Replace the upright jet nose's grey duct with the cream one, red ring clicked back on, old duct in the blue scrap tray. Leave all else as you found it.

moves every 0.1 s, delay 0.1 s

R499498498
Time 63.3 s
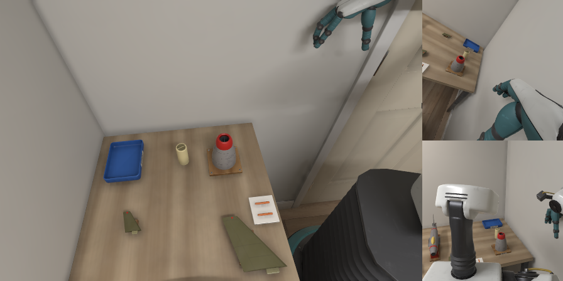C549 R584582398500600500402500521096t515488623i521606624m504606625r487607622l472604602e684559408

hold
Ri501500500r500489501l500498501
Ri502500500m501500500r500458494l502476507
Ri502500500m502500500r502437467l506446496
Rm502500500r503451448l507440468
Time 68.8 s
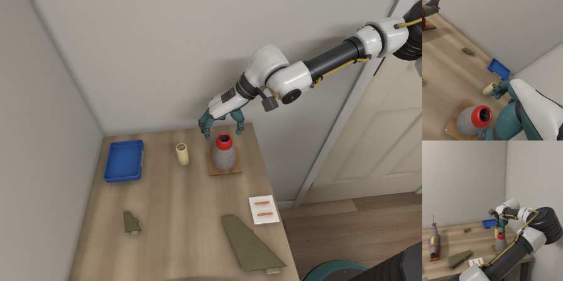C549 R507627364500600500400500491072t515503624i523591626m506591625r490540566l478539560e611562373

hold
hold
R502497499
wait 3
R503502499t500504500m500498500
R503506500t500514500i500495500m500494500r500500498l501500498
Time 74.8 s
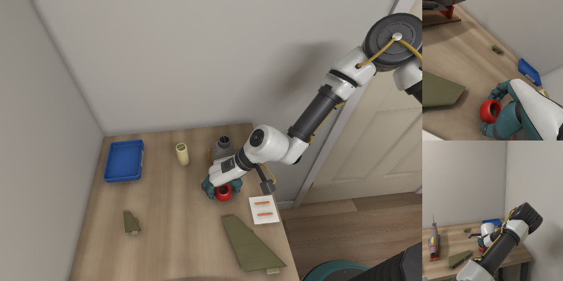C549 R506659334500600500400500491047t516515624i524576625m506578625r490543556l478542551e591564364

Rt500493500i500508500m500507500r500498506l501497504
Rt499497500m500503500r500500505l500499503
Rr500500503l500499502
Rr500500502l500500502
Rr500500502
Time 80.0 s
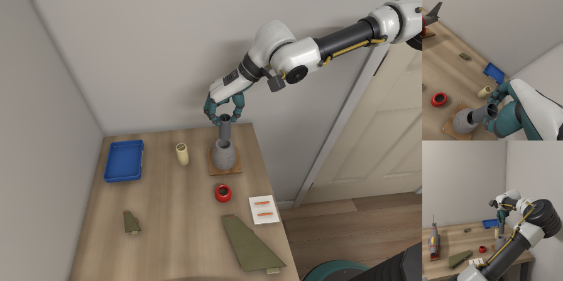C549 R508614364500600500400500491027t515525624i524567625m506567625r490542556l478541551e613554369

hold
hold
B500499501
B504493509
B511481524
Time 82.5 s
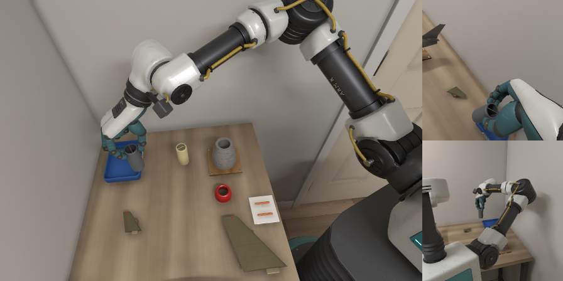C549 R450614339500600500409500458027t516525624i524567625m506567625r490543555l478542550e547554379

R477512524500510500500
R473513528500512501500
R471514530500513501500t500515496
R472516529500513500500t501517496i499492498m500493498
R476521525501511500500t501519495m500492498
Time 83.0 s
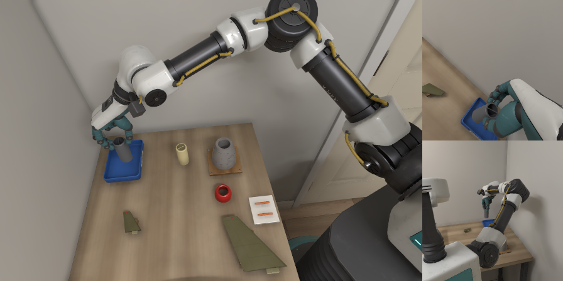C549 R436622353500600500403500477027t515525624i524567625m506567625r490543555l478542550e539555373

R482526519501508501500i499491498m499491497
R490527511500505501500t502519494
R497522505
R502512501
Rt501512497i499493498m501493498
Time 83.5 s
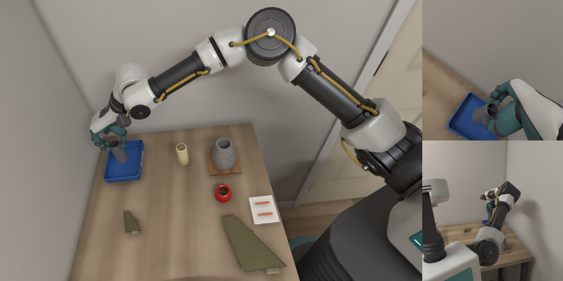C549 R428636360500600500401500487026t515526624i524567626m505568625r490543555l478542550e530561366

hold
hold
hold
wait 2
R504498499
hold
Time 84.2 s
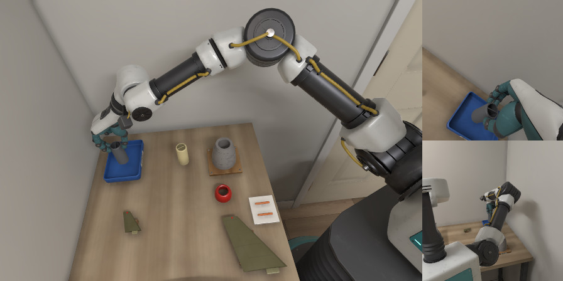C549 R428636360500600500401500487027t515525624i524567625m507568626r490543555l478542550e530561366

hold
R503497499
hold
R503504499
R503515499
R503521499
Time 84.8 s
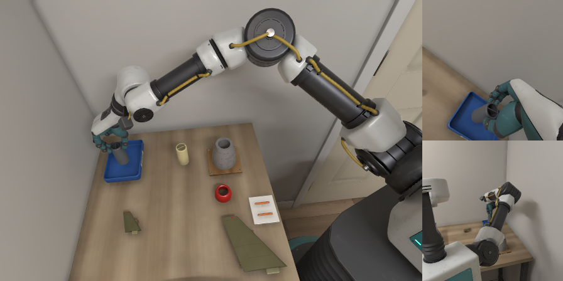C549 R429637360500600500401500487027t515525624i524566625m507568626r490543555l478542550e530561366

R503518500
R503511500t502513497
hold
hold
hold
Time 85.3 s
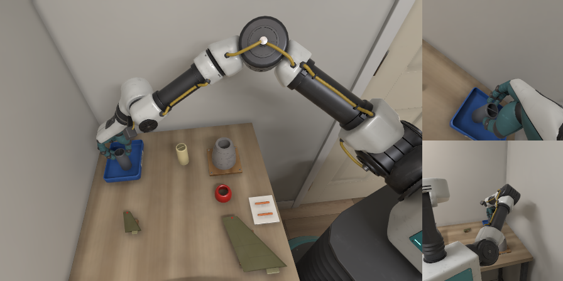C549 R429644360500600500401500487027t515525624i524566625m507568626r490543555l478542550e528564366

hold
Rt501507499i499497499m500497499
Rt499500500i500499500m500499500
Rt500498500i500502500m500502500
Rt500496500i500504500m500505500
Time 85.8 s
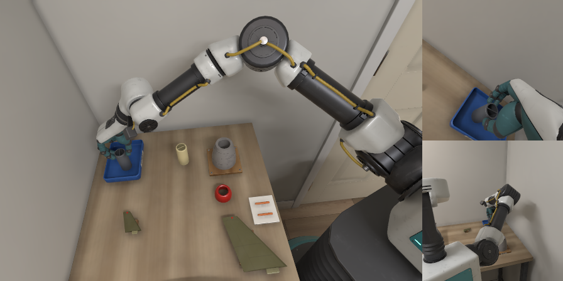C549 R429644360500600500401500487029t515523625i524567625m507568626r490543555l478542550e528564366

Rt500493500i500510500m500509500r500499502l500499501
Rt500494500i500508500r500496504l501498505
Rt500497500m500504500r500499505l501499504
Rr500499503l501499505
R503493499r500501504l501499504
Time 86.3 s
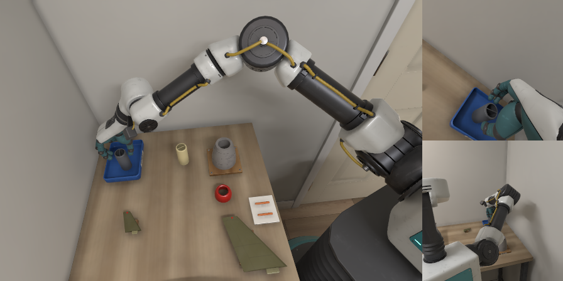C549 R429644360500600500401500487045t515517624i524577625m507577626r490541560l478540555e528564366

R503482499r500500504l500499504
R503471499t500498500i500502500m500501500l500499502
R504465499r500500502l500500501
R504466499t500498500i500502500m500502500
R503471499r500499501
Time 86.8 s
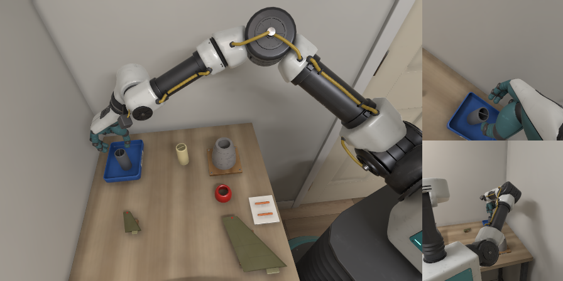C549 R429633360500600500401500487047t515515624i524578625m507578626r490541565l478539559e530561366

R503481499t500499500r500499501
hold
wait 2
R503498499
hold
B496507494
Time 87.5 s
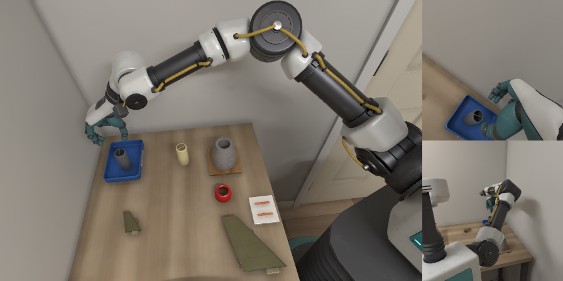C549 R429627360500600500401500487049t515515624i524579625m507579626r490540566l478539559e532558365

B490520484
B483533474
B478542467
B476547464
B477547463
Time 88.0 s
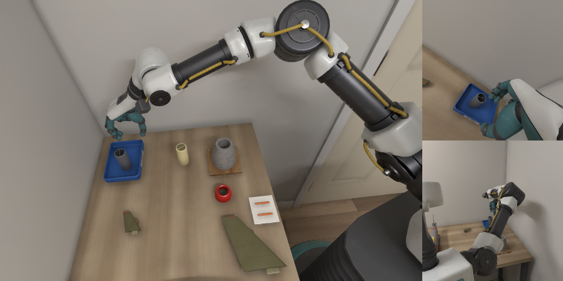C549 R449626366500600500400500495049t515515624i524579625m507579626r490540566l478539559e556557363

R502502500 B481540468
R499503501 B486529477
R497502502 B492515488
R497501502
hold
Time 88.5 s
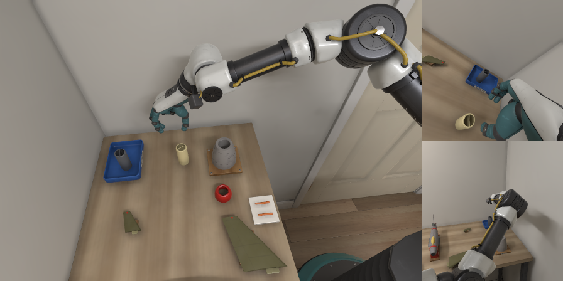C549 R471626369500600500400500504049t515514624i524579625m507579626r490540566l478539559e572558358

hold
hold
hold
hold
hold
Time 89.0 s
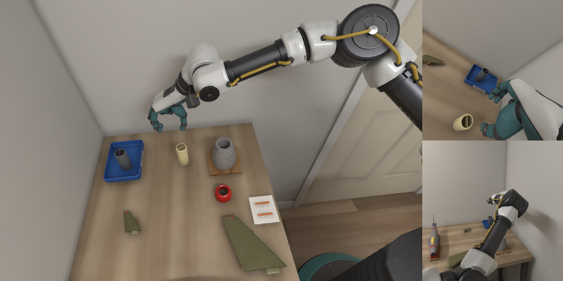C549 R469627370500600500400500504049t515514624i524579625m507579626r490540566l478539559e572557358

hold
hold
hold
R509508494t500499500i499501500m500501500
R514519489
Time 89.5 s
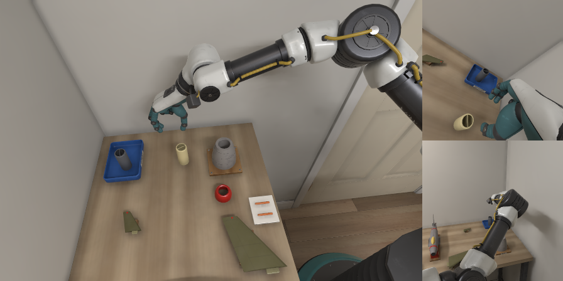C549 R470627370500600500400500504049t515514624i524579625m507579626r490540566l478539559e573558359

R516523487i500501500
R513518488
R508510492
R504502496
hold
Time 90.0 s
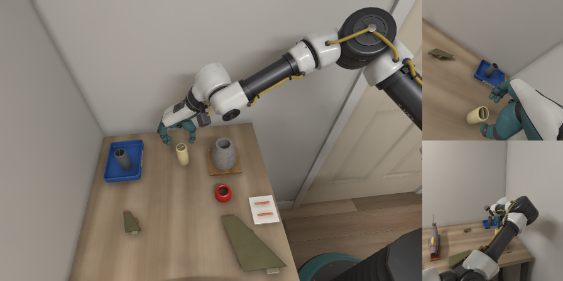C549 R475636365500600500400500504051t515514624i524580625m507580626r490540566l478539559e577563367

hold
R502507500t500501500m500499499
R502517500t500506500i500497500m500497499
R502522499t500503500m500497500
R502518499t500507499i499496500m500496500
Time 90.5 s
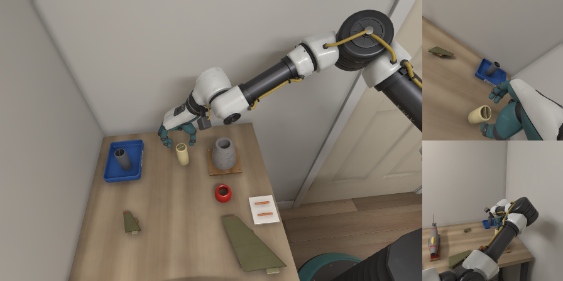C549 R475640365500600500400500504049t515515625i524579625m507579625r490540566l478539559e577565367

R503510499t500499500i500499500m500499500
hold
Rm500501500
Rt500504500i500495500m500495500
Rm500495500
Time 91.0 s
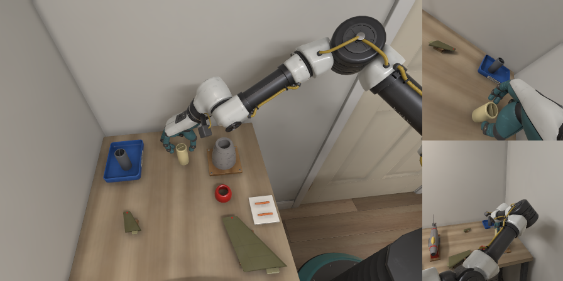C549 R475646365500600500400500504045t515517624i524577625m507576625r490540566l478539559e576567368

Rt500505500i500495500m500495500
Rt500505500i500495500m500495500
Rt500504500i500495500m500495500
Rt500504500i500495500m500495500
Rt500499500i500497500m499500500
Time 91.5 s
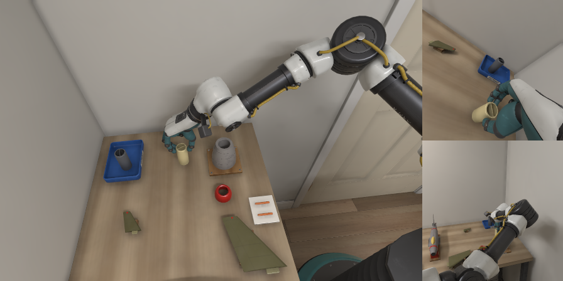C549 R475646365500600500400500504030t515523625i524569625m507568625r490540566l478539559e576567368

Rt500508498i499497499m500498499
Rt501516496i499494498m500494498r500500497l501500498
Rt502522494i499491497m500491497
Rt502519495r500500497l501500497
Rt502519495i499490498m499490497r500500497
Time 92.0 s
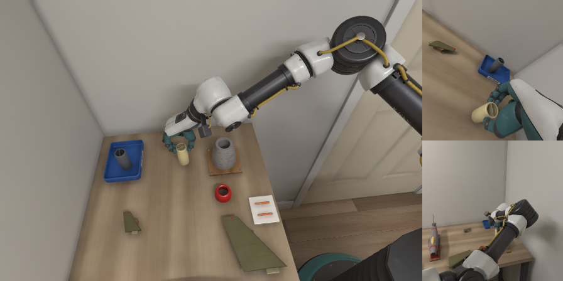C549 R475646365500600500400500504027t515526624i524567625m506567625r490540563l479539558e576567368

Rl501500498
Rr500500497l500500498
hold
R502496499t502520494i498490497r500501497l500500498
R502485499
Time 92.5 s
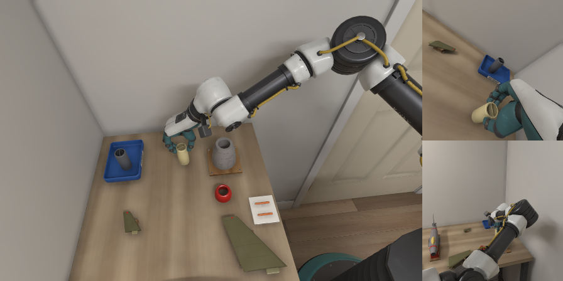C549 R475646365500600500400500504026t515525624i524567626m506567625r491540559l479539554e576567368

R502472499l500501498
R503459499m500491496r499501498
R503452499
R502450498
R502453498r500502499l500501499
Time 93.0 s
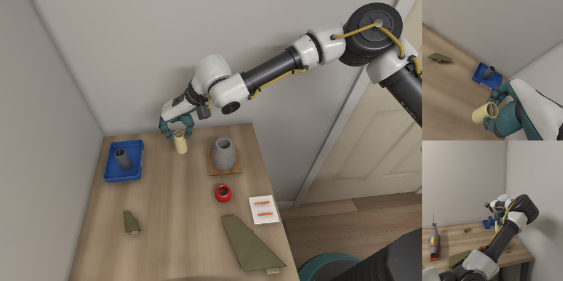C549 R475628365500600500400500504026t515526624i524567625m506567625r490541556l478540552e579561367

R502462499
R502473499
R502486499
R502494499
hold
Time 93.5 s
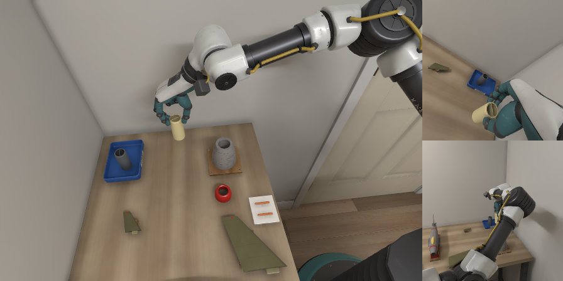C549 R475614365500600500400500504026t515526624i524567625m506567625r490543556l478541551e580553361

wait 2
B500501499
B499510491
B498524477
B496539463
B496548455
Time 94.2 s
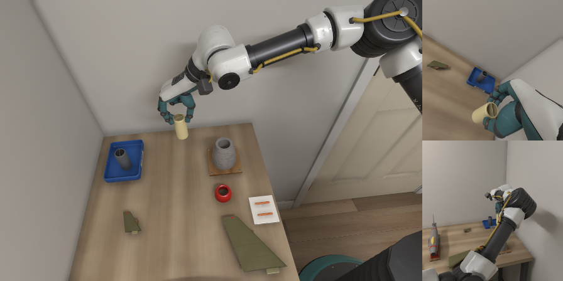C549 R479616368501600499400501507026t515526624i524567625m506567625r490543556l478541551e585553359

B496548456
B497540463
B498525476
hold
hold
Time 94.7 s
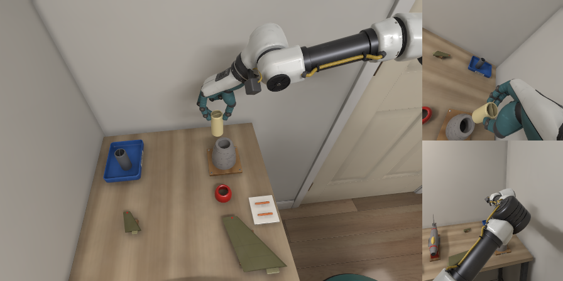C549 R504613367500600500402500521026t515526624i524567625m506567625r490543556l478541551e605553347

hold
hold
hold
hold
hold
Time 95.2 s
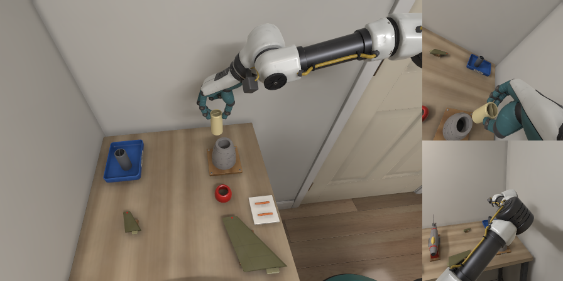C549 R502615369500600500402500521026t515526624i524567625m506567625r490543556l478541551e605553347

hold
hold
hold
R508503493
R513507488
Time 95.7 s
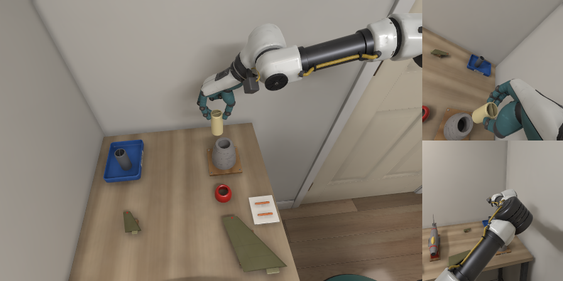C549 R503615369500600500402500521026t515526624i524567625m506567625r490543556l478541551e605553347

R515509487
R512508489
R508505492
hold
hold
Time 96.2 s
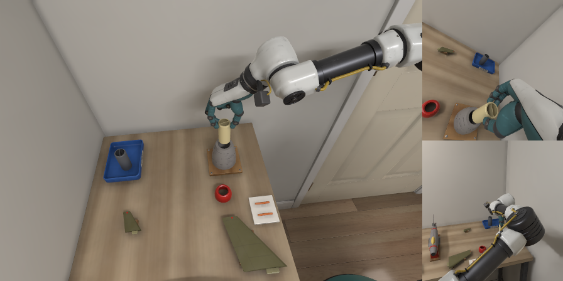C549 R508619364500600500402500521026t515526624i524567625m506567625r490543556l478541551e613559355

hold
R501502499
R501506499
R501509499
R502510499
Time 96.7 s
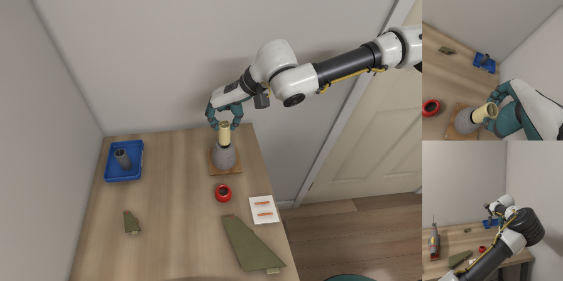C549 R508621364500600500402500521026t515526624i524567625m506567625r490543556l478541551e613560355

R502515499t501519495m500491497
R502520499
R502523499
R503523499
R503518498
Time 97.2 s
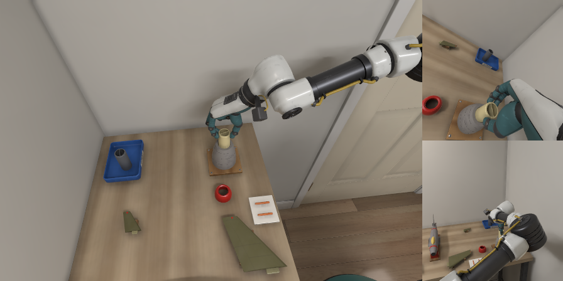C549 R508630364500600500402500521026t515525624i524567625m506567625r490543556l478541551e612566358

R502512498
R502505498
hold
R502498499
hold
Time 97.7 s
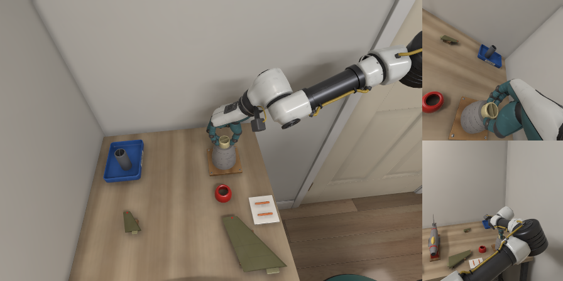C549 R508637364500600500402500521026t514526624i524567625m506567625r490543556l478541551e612570360

Rt502515497i499492498m500493498
Rt501505499i500497499m500498499
Rt500499500i500501500m500501500
Rt500497500i500503500m500503500
Rt500495500i500505500m500505500
Rt500492500i500509500m500508500r500498504l500500503
Rt501495500i500506500m500506500r500499504l500499503
Rr500498507l501498506
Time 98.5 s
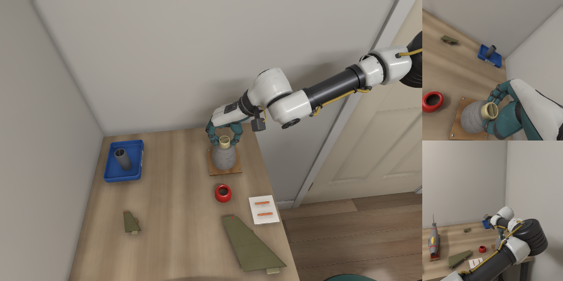C549 R508637364500600500402500521038t514520624i524573626m506573625r490542557l478541552e612570360

R502496499r500499504l500499503
R502484499r500500503l500500503
R501471497t500498500i500502500m500502500r500500502l500500502
R500468488r500500502
R500475477t500496500i500504500m500504500r500500502
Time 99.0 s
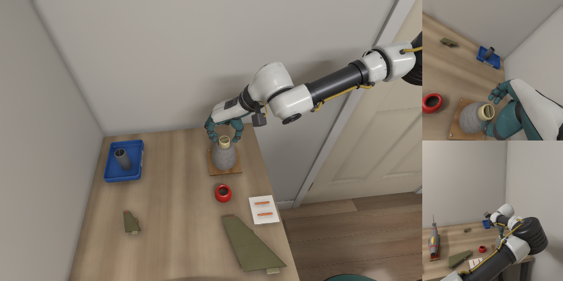C549 R508631364500600500402500521045t515517624i524577626m506577625r490541563l478540557e613567359

R500486469r500500502l501500501
R499494465t500495500i500505500m500505500
R499500463t500496500r500499501
R499503462t500495500i500505500m500505500
R500512464500500500500t500496500i500504500
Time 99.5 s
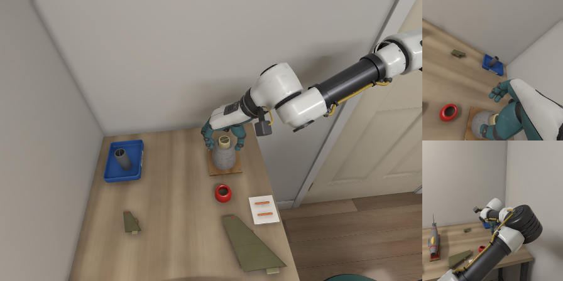C549 R507625349500600500402500521056t515511624i524583626m506583625r490541566l479540559e611557353

R499522466t500496500i500504500m500503500
R500536476
R500544486
R501542494
R501530498
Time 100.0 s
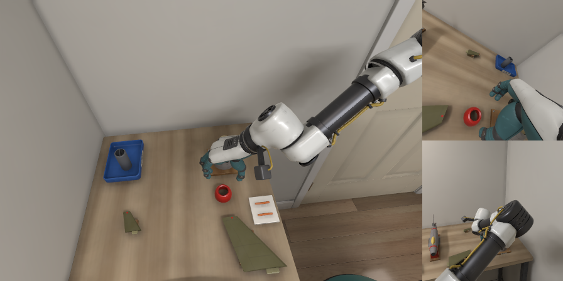C549 R507640335500600500402500521066t515506624i524587626m506587625r490540566l479540559e603558349

R502516499
hold
hold
hold
hold
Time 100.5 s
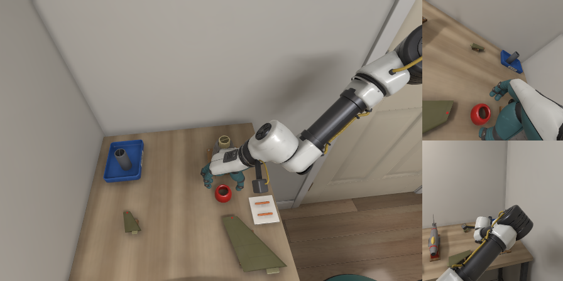C549 R507649334500600500402500521066t515506624i524588626m506587625r490540566l479540559e601562351

hold
R500498500
R500498500
R500498500
hold
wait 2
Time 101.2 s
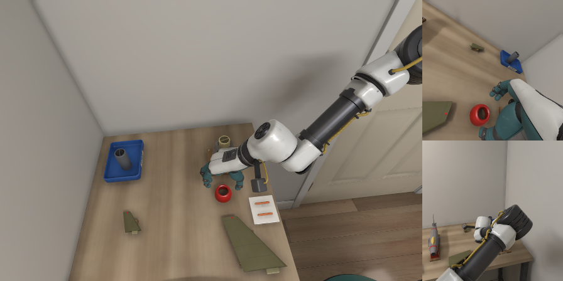C549 R506649335500600500402500521066t515506624i524588626m506587625r490540566l479540559e600562350

R501508498t500504500i500499500m500498500
R501517498t501512500i499495500m500494499r500501498l500500499
R501519499t500506500i499498500m500497500r500500499l500499500
R501515500t500498500i500499500m500501500r500500501
R502514499r500500501l500500501
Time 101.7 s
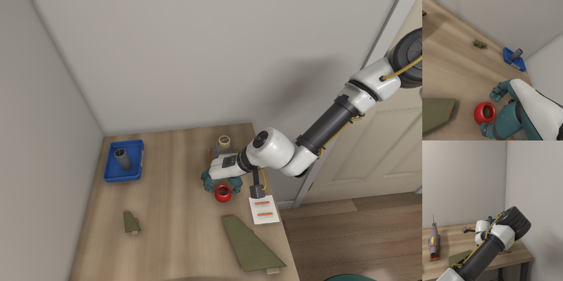C549 R506656335500600500402500521055t515514625i523585626m506583625r490540565l479539559e598565350

R502512499
R502506499
hold
hold
Rt500505500i500495500m500495500
hold
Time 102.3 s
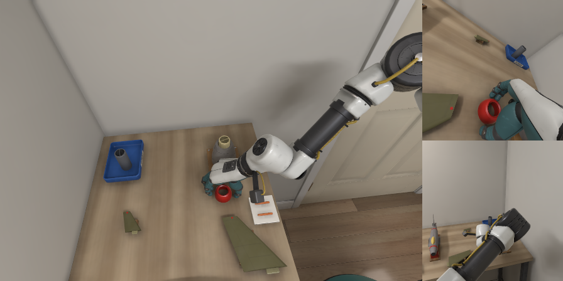C549 R506660334500600500402500521061t515509625i524585626m506585625r490540566l478539559e596567351

Rt500505500m500495500
Rt500504500i500495500m500495500
Rt500504500i500495500m500495500
Rt500504500i500495500m500495500
Rt500499500i500494500m500495500
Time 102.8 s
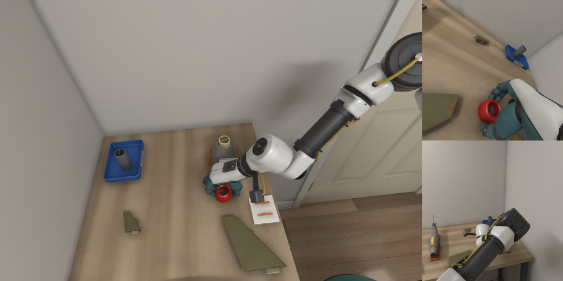C549 R506660334500600500402500521048t515514625i524578626m506577625r490540566l478539559e596567351

R501499499t500501500i500499500m501500500
Rt501518497i499492498m500493498r500500498l501500499
Rt503537490i498485496m500486495r500500497l501500497
Rt505546483i498479494m499480492r500500497
Rt505544484m499480493r500500497l501500497
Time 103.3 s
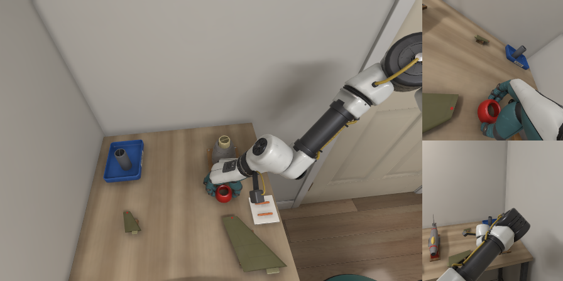C549 R506660334500600500402500521044t515516624i524575625m506575625r490540565l479539558e596567350

Rt505544484i498476494m499478493r500500497
Rm500478492r500500497l500500498
Rr500500497l500500498
R501496499
R501483499t504544483r500501497l500501498
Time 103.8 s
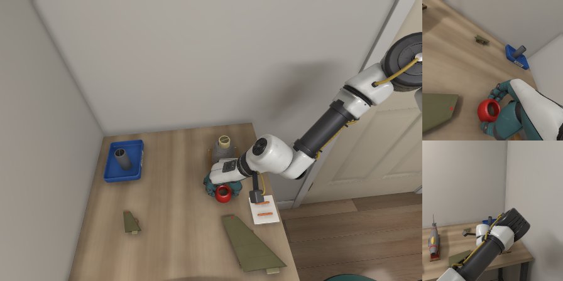C549 R506660334500600500402500521042t515517624i525575625m507574625r490540560l479539554e596567350

R501467500
R501452499
R501445500t505544483r499501499l500501499
R501442504
R502446512
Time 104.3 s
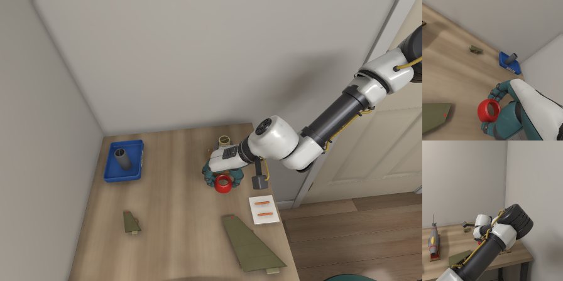C549 R506643335500600500402500521042t515517624i525575625m507574625r490541557l479541552e602559350

R503460529t506544483r500501499l500501499
R504476544
R505491553
R505498552
R504506540
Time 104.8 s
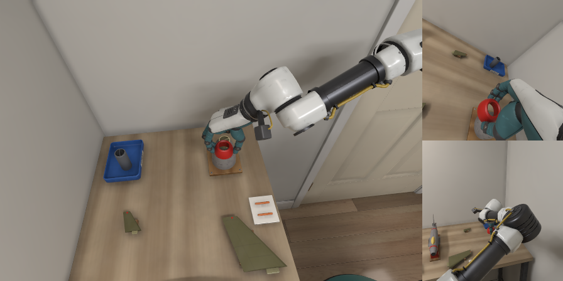C549 R507626352500600499402500521042t516517624i525575625m507574625r490542556l478542551e611559354

R503510525
R503508510
R502502502
hold
hold
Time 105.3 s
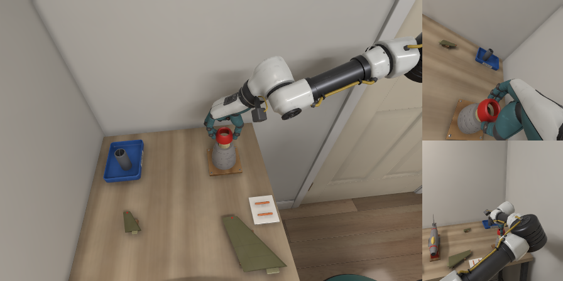C549 R508630364500600500402500521042t516517624i525575625m507574625r490542556l478542551e612566358

hold
hold
R502498498
hold
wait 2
R502502500
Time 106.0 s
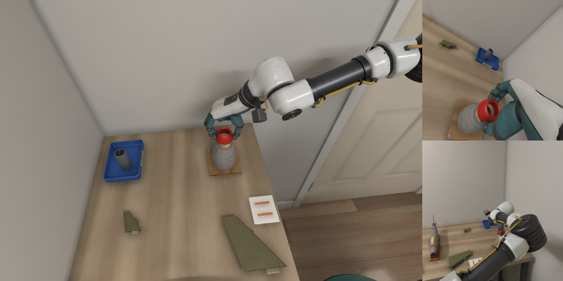C549 R508630364500600500402500521042t516517624i525575625m507574625r490542556l478542551e612566358

R502507501
R502510501
R502510500
R502510499
R502509499
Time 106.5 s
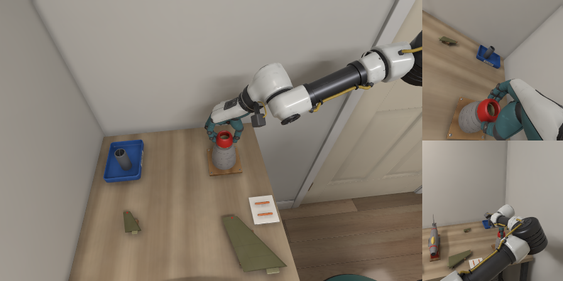C549 R508635365500600500402500521042t516517624i525575625m507574625r490542556l478542551e612569359

R501505499
hold
hold
R502505499t506547481i496474492m498477491r500501500
R502511499t506548480i496473492m498476491
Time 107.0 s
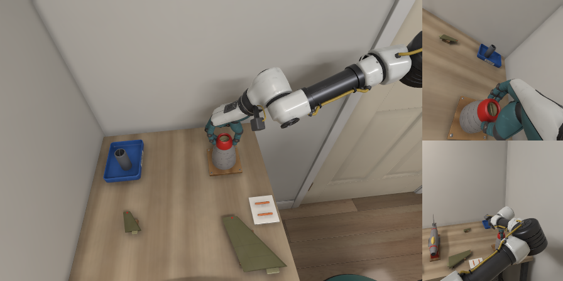C549 R508637365500600500402500521042t516517624i525575625m507574625r490542556l478542551e612570360

R502516499t506549479
R502520499t505549479i497474492
R502520500
R502517500
R502508499
